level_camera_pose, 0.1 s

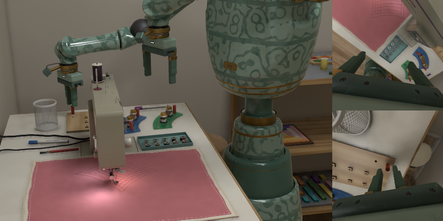R -371 641 1961, 1 100 0, -64 1 77, 26. L -28 444 1605, 0 100 0, -63 0 78, 110. Base. Camera 696, -1 33 94, 100 2 0
R407660740501600500436501577026 L493611651500600500437500578110 B500500500

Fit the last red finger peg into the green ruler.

R407663740501600500436500577026
